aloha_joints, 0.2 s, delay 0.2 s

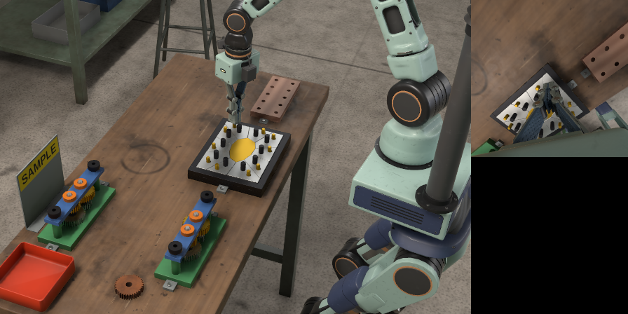R joints 13 24 19 114 -12 43 31, 469 27 64, 1 0 -100, -30 -95 -1, 0. Torso joints 346. Base. Camera -248 1374 1126, 37 -70 -62, -87 -49 3
[0.225, 0.427, 0.340, 1.987, -0.201, 0.750, 0.538, 0.00, 0.346, 0.000, 0.000, 0.000]

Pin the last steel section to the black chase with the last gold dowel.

[0.249, 0.331, 0.363, 1.929, -0.142, 0.905, 0.488, 0.29, 0.346, 0.000, 0.000, 0.000]
